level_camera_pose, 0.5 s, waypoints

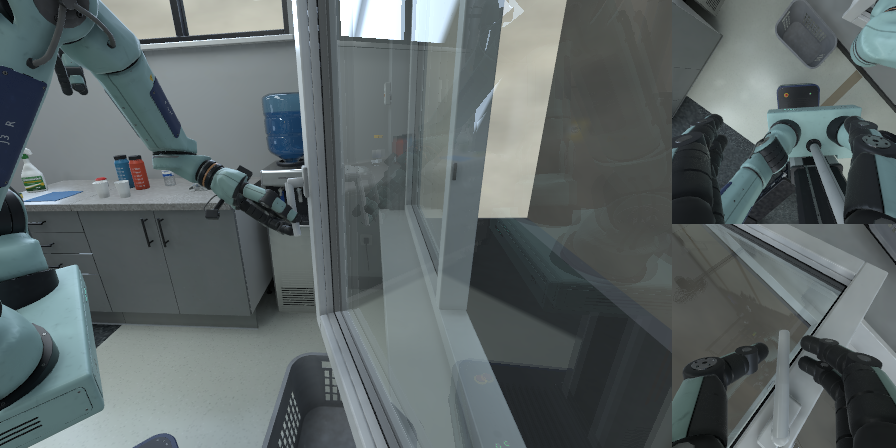R -110 238 651, 85 51 -15, -20 56 80, 40, tips 0 -32 177, 15 31 178, -15 31 178. L -574 -54 777, 0 100 0, 63 0 -78, 152, tips 0 92 177, 15 -91 178, -15 -91 178. Camera 1338, -2 36 93, 100 4 0
R473559413585551485480556580040t500500500i500500500m500500500 L356486444500600500563500422152t500500500i500500500m500500500

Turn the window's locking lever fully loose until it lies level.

R474560412585551486480556580023t500510500i500491500m500491500
